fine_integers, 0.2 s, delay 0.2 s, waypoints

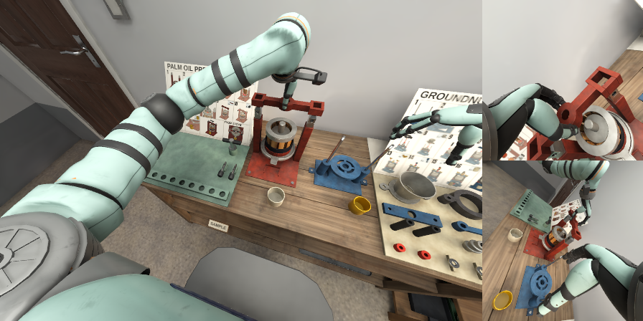R 467 -255 293, -1 0 -100, 50 87 0, 81, tips 13 -10 103, 18 89 104, 3 90 105. L 591 36 269, -1 -2 -100, -100 5 1, 36, tips 12 -15 104, 17 -64 106, 3 -63 106. Base. Head 18 46. Camera 153 24 567, 54 21 -82, 30 -95 -5
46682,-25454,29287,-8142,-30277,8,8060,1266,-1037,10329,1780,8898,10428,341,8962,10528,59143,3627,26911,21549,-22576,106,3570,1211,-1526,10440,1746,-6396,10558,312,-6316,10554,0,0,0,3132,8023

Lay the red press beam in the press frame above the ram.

46629,-25404,29329,-8215,-30268,19,8060,1258,-1031,10331,1785,8896,10429,337,8960,10529,59179,3615,24901,21525,-22595,114,2155,1587,-4728,9312,1689,-4083,9938,409,-5203,10204,22,-69,1,3108,8023
